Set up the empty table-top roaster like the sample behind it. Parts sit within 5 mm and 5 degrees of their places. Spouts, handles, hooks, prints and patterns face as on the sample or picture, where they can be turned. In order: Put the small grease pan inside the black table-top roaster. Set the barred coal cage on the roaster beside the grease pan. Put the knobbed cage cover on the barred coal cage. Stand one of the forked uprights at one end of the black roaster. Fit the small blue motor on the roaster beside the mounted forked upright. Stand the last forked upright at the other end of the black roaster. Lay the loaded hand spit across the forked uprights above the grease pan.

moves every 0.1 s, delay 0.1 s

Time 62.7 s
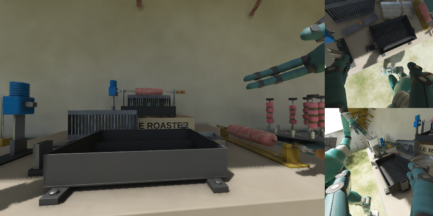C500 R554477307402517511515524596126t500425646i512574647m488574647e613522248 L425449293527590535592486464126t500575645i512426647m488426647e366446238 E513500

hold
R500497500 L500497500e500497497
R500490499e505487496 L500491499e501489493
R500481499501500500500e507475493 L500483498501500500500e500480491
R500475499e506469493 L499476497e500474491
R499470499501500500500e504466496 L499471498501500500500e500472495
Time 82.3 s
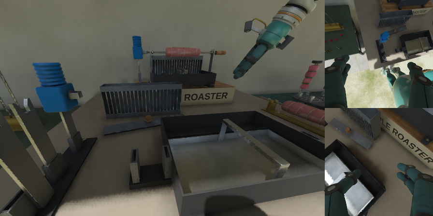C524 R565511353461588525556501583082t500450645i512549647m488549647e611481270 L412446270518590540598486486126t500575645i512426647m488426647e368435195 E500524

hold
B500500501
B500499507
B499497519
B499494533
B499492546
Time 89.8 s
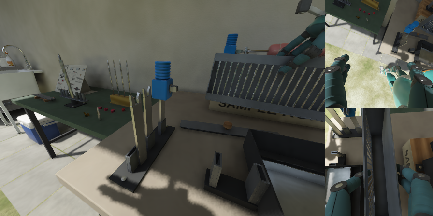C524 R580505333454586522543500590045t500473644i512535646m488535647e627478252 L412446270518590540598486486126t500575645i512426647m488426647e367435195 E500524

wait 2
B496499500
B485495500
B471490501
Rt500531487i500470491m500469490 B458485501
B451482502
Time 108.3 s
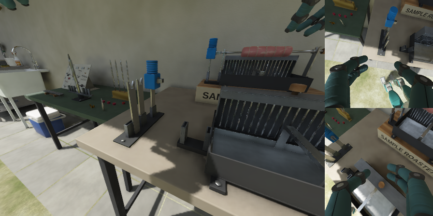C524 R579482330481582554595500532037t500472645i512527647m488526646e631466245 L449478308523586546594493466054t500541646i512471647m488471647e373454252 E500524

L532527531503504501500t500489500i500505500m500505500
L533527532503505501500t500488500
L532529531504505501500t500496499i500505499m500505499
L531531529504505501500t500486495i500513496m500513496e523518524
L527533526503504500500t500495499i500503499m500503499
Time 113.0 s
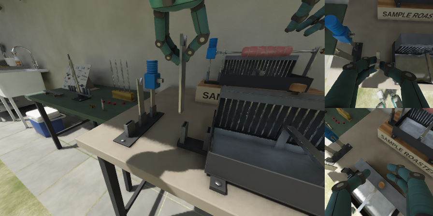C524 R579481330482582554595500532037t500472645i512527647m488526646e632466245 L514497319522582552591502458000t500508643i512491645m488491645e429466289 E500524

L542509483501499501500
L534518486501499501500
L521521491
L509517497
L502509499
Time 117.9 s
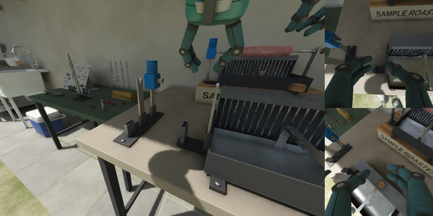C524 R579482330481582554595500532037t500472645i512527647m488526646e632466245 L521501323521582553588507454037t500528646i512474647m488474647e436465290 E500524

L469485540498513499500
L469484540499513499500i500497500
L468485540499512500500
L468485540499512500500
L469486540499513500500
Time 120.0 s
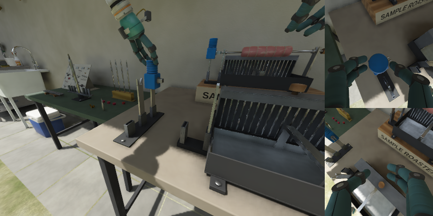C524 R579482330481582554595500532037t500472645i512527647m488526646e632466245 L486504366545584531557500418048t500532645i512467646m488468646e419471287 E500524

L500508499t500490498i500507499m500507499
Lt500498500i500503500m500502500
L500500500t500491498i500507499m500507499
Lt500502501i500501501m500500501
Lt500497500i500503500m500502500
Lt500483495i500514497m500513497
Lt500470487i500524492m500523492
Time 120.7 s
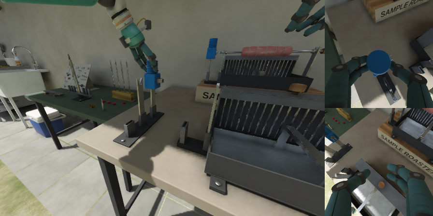C524 R579481330481582554595500532037t500472645i512527647m488526646e632466245 L486507366545583532557501418041t500529645i512470647m488471647e419472287 E500524

Lt500466483i500528489m500527490
Lt500465484i500529489m500528490
Lt500466484
hold
L500493500
L500485500
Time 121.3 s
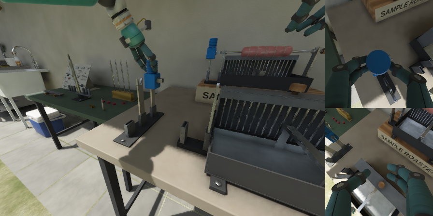C524 R579481330481582554595500532037t500472645i512527647m488526646e632466245 L486507366545584531556501417036t500526644i512472646m488473646e419472287 E500524

L501475501
L501469500501500500500
L501467498
L501467496
L507466486
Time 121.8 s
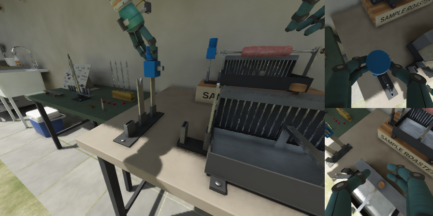C524 R579481330481582554595500532037t500472645i512527647m488526646e632466245 L486493366545583532556501417036t500526644i512472646m488473646e420466288 E500524

L514466475e496489498
L521473464e493494498
L525483458500499499500e491496497
L527491455e493497498
L527490454e496495498
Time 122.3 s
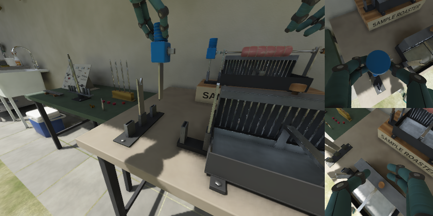C524 R579481330481582554595500532037t500472645i512527647m488526646e632466245 L498480347545583533557501418036t500526644i512472647m488473646e417460286 E500524

L527493454e500495500
L526494454e504495501
L524504458e505500501
L522514463499501499500e504505501
L514520476
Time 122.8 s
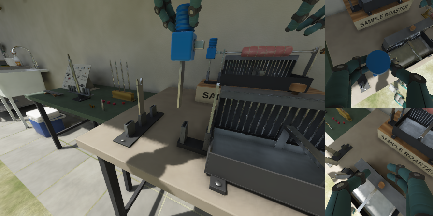C524 R579481330481582554595500532037t500472645i512527647m488526646e632466245 L511481326545583532557501418036t500526644i512472646m488473646e418459287 E500524

L505518489
L501509498
hold
hold
L499498499
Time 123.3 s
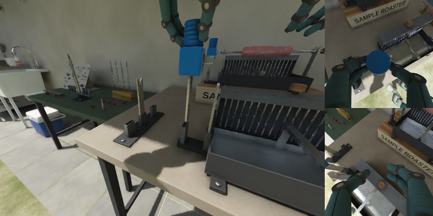C524 R579482330481582554595500532037t500472645i512527647m488526646e632466245 L513488321545583531557500418036t500526644i512472647m488473646e419463287 E500524

hold
hold
hold
hold
L499500499
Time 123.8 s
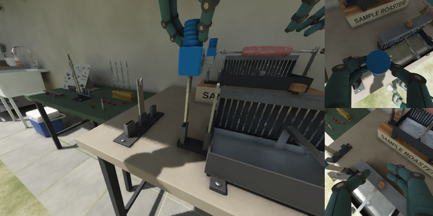C524 R579482330481582554595500532037t500472645i512527647m488526646e632466245 L513488321545583531557500418036t500526644i512472647m488473646e419463287 E500524

L499502498501499500500
L499504498
L499503499
L499503499
L499503499
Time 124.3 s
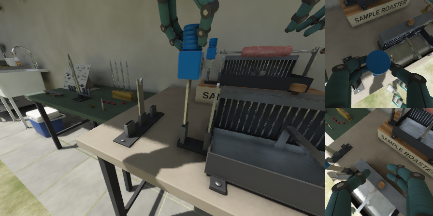C524 R579482330481582554595500532037t500472645i512527647m488526646e632466245 L513490321545583532557501418036t500526644i512472647m488474646e418464287 E500524

L499504499
L500503500
L500502500
hold
hold
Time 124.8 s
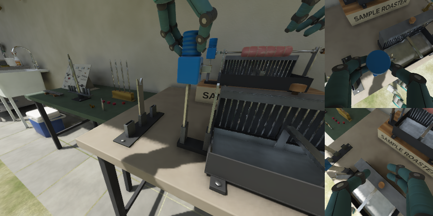C524 R579482330481582554595500532037t500472645i512527647m488526646e632466245 L513493321545583532558501418036t500526644i512472647m488474646e418465287 E500524

hold
L500504499
L500511499
L500519499t500467485i500530489
L499522499500501500500
L499519499
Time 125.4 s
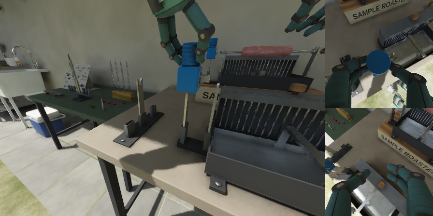C524 R579482330481582554595500532037t500472645i512527647m488526646e632466245 L513499321545583532557501418036t500526644i512472647m488474646e417468287 E500524

L500515499t500474490i500523492m500521493
L501508499t500491497i500508498m500507498
L500503499t500501500i500499500m500499500
Lt500502500i500498500m500498500
L499501500t500503500i500497500m500497500
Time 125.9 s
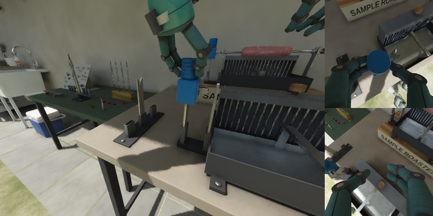C524 R579482330481582554595500532037t500472645i512527647m488526646e632466245 L513505321545583532557501418041t500529645i512470647m488472646e416472286 E500524

Lt500503500i500496500m500496500
Lt500505500i500496500m500495500
hold
Lt500503501i500499500
Lt500502501
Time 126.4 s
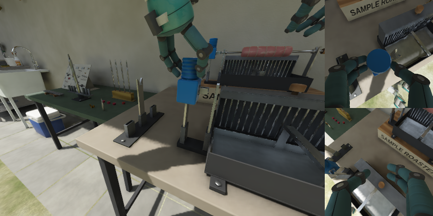C524 R579482330481582554595500532037t500472645i512527647m488526646e632466245 L513505321545583532557501418050t500534645i512466647m488467646e416473286 E500524

L500496500
L500489500
L499480501500499501500
L497474502500498501500
L489473509500495500500
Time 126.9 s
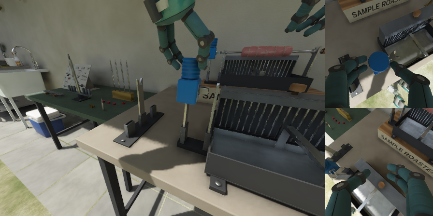C524 R579482330481582554595500532037t500472645i512527647m488526646e632466245 L513499321544584532558501418052t500535646i512466647m488466646e417470287 E500524

L475478519500489499500
L464488526501484499500t500492500i500508500m500507501
L458500530501482500500t500497499i500502499m500502500
L457509531501482500500t500486497i500511498m500511498
L457513532501481499500t500495500i500505500m500505500
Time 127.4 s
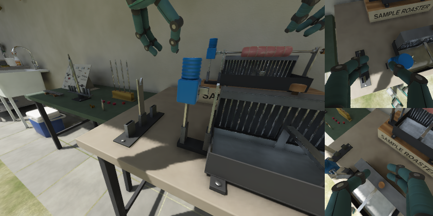C524 R579482330481582554595500532037t500472645i512527647m488526646e632466245 L496493333536583543576501435044t500531645i512470646m488470646e410465284 E500524

L460519530501482499500
L466527525501485500500t500499500i500501500m500501500
L475531518501489500500t500484495i500512497m500512497
L486527510500493500500t500496499i500503499m500503499
L494517504t500489497i500509498m500509498
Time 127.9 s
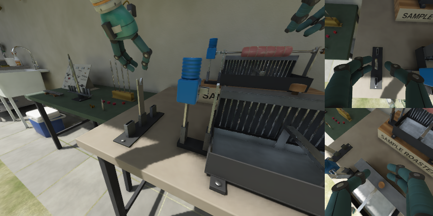C524 R579482330481582554595500532037t500472645i512527647m488526646e632466245 L477505346524582552591501458020t500517643i512480645m488480645e401471280 E500524

L499508501t500509503i500495502m500495502
hold
hold
hold
hold
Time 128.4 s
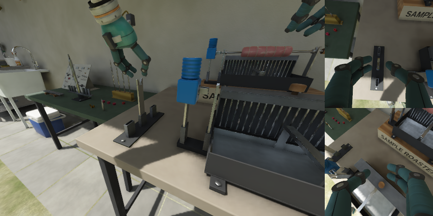C524 R579482330481582554595500532037t500472645i512527647m488526646e632466245 L477509347523582552591501459032t500525645i512476647m488476647e400473280 E500524

hold
L500505500t500499500i500501500m500501500
L500512500t500491497i500507498m500507498
L500520500t500497500i500503500m500503500
L501524500t500495499i500504499m500505499
L501525500499500500500t500486495i500511497m500511497
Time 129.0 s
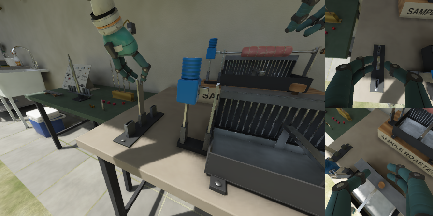C524 R579482330481582554595500532037t500472645i512527647m488526646e632466245 L477516347523582552591501459023t500520644i512480646m488480646e400477279 E500524

L501523500t500497501i500503501m500504501
L500518501t500500502i500502501m500502501
L500513500t500502503i500501502m500501502
L500506500t500498502i500503501m500503501
Lt500494498i500504499m500505499
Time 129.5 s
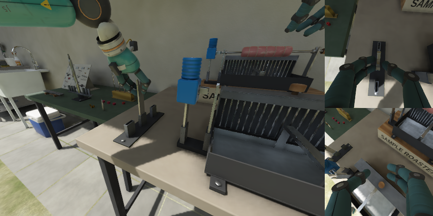C524 R579482330481582554595500532037t500472645i512527647m488526646e632466245 L477525347523583551591500459012t500515645i512485646m488486647e401481279 E500524

Lt500484493i500513495m500513495
Lt500500501i500501500m500501500
Lt500504502i500497501
Lt500492497i500506498m500507497
Lt500478487i500517492m500518491
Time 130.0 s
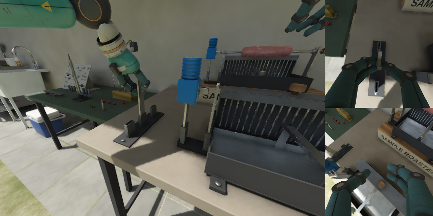C524 R579482330481582554595500532037t500472645i512527647m488526646e632466245 L477525347523583551591500459004t500511645i512489646m488490646e401481279 E500524

Lt500469479i500525487m500526486
L500499500t500471481
L500493500
L500486500t500472482
L500478500
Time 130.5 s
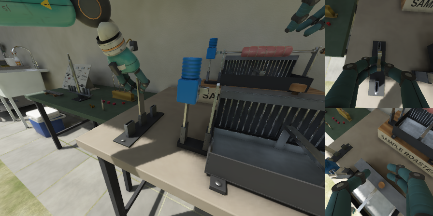C524 R579482330481582554595500532037t500472645i512527647m488526646e632466245 L477522347523583551591500459000t500508643i512492645m488491645e401480279 E500524

L500473500
L500470499
L500471496
L498468486
L497465475
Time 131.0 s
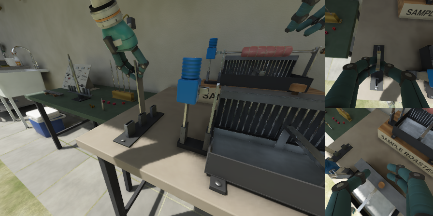C524 R579482330481582554595500532037t500472645i512527647m488526646e632466245 L477507344523583551591500459000t500508643i512492645m488492645e400472279 E500524

L495471464
L495480456
L494486452500499501500
L495489454
L496492464
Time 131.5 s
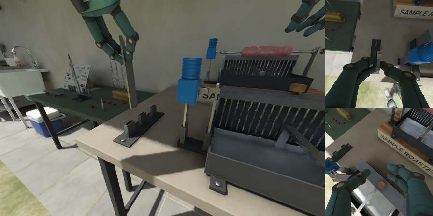C524 R579482330481582554595500532037t500472645i512527647m488526646e632466245 L474497324522582552591502460000t500508643i512492645m488492645e393466275 E500524

L497495477
L499498489
L500500497500500500500
hold
hold
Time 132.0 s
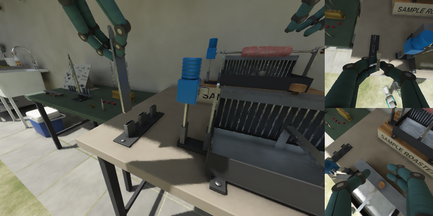C524 R579482330481582554595500532037t500472645i512527647m488526646e632466245 L473495315521582553592502460000t500508643i512492645m488492645e390464273 E500524

hold
B500499500
B499497500
L501499499 B498494500
B496491500
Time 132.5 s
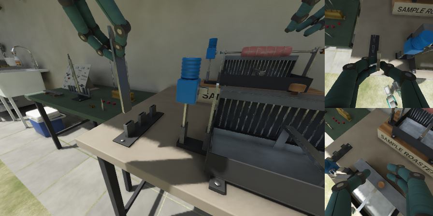C524 R579482330481582554595500532037t500472645i512527647m488526646e632466245 L474495315521582552592502460000t500508643i512492645m488492645e390464272 E500524

B495488500
B494485500
B494483500
B493481500
B492479500
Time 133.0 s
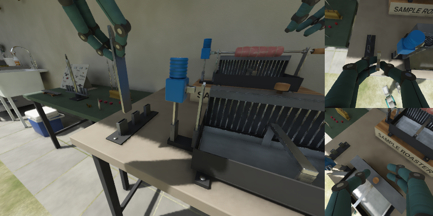C524 R579482330481582554595500532037t500472645i512527647m488526646e631466245 L474495315521582552592502460000t500508643i512492645m488492645e389464273 E500524

B491476500
B490474500
B489472500
B488470500
B488468500
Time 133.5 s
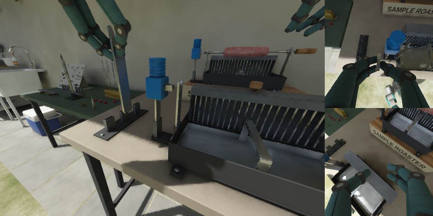C524 R579482330481582554595500532037t500472645i512527647m488526646e630466245 L474495315521582552592502460000t500508643i512492645m488492645e388464273 E500524

B488467500
Lt500473483i500523487 B487466500
B486464500
B485463500
B485462500
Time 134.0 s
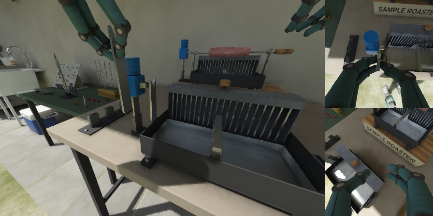C524 R579482330481582554595500532037t500472645i512527647m488526646e630466245 L474495315521582552592502460000t500508643i512492645m488492645e388464273 E500524

B485461500
B485460500
B485460500
B485460500
B485460501
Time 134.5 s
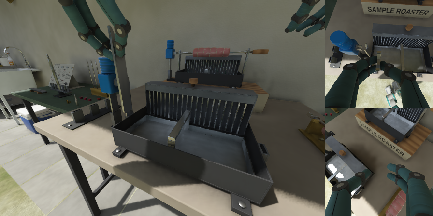C524 R579482330481582554595500532037t500472645i512527647m488526646e629466246 L474495315521582552592502460000t500508643i512492645m488492645e388464273 E500524

B485461501
B485461500
B485461500
B485461500
B485462500
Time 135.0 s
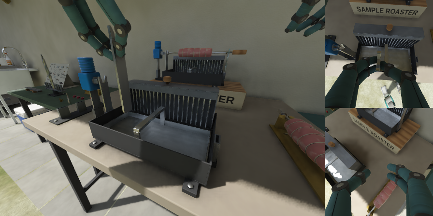C524 R579482330481582554595500532037t500472645i512527647m488526646e630466246 L474495315521582552592502460000t500508643i512492645m488492645e388464273 E500524

B486463500
B486465500
B487466500
B488468500
B488469500
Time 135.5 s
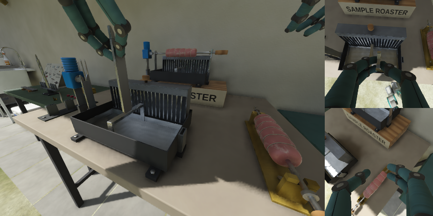C524 R579482330481582554595500532037t500472645i512527647m488526646e630466246 L474495315521582552592502460000t500508643i512492645m488492645e388464273 E500524

B489471500
B490473500
B490475500
B491477500
B492480500
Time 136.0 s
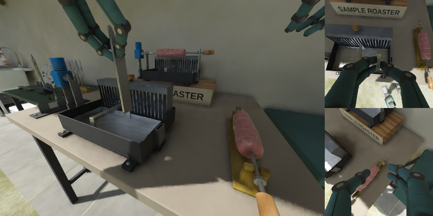C524 R579482330481582554595500532037t500472645i512527647m488526646e630466245 L474495315521582552592502460000t500508643i512492645m488492645e389464273 E500524

B493482500
B494484500
B495487500
B496490500
B497492500
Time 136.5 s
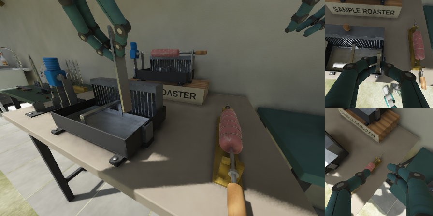C524 R579482330481582554595500532037t500472645i512527647m488526646e631466245 L474495315521582552592502460000t500508643i512492645m488492645e390464273 E500524

B498495500
hold
hold
Lt500474484i500524486m500525486
hold
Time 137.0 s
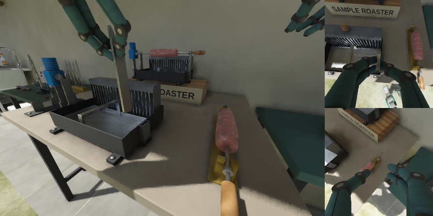C524 R579482330481582554595500532037t500472645i512527647m488526646e632466245 L474495315521582552592502460000t500508643i512492645m488492645e390464273 E500524

hold
L507502503
L513506508500500501500
L522513513501500502500
L527519515
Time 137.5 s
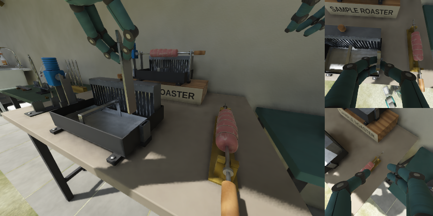C524 R579482330481582554595500532037t500472645i512527647m488526646e632466245 L479498319520583553592503460000t500508644i512492645m488492645e396466277 E500524

L520520511501500501500
L509516505
L502509501
hold
hold
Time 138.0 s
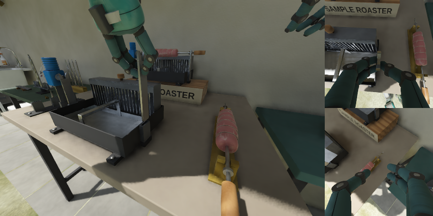C524 R579481330481582554595500532037t500472645i512527647m488526646e632466245 L484505322519582553592504460000t500508644i512492645m488492645e401470280 E500524

hold
hold
hold
L499500500
L498502501
L498504501500501501500
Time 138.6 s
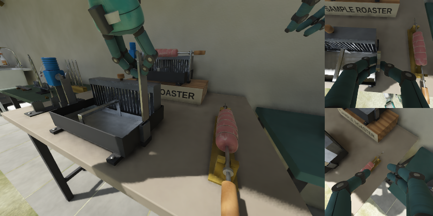C524 R579482330481582554595500532037t500472645i512527647m488526646e632466245 L484506322520582553591504460000t500508644i512492645m488492645e401470280 E500524

L498505501
L499504501
L499504500
L500504500
L500505499
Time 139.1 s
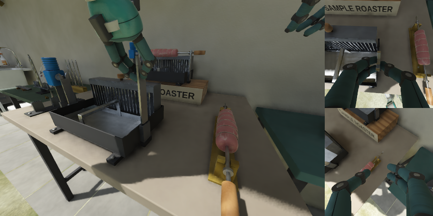C524 R579482330481582554595500532037t500472645i512527647m488526646e632466245 L483508323519583553591505459000t500508644i512492645m488492645e400472279 E500524

L500505499
L500503500
L500501500
hold
hold
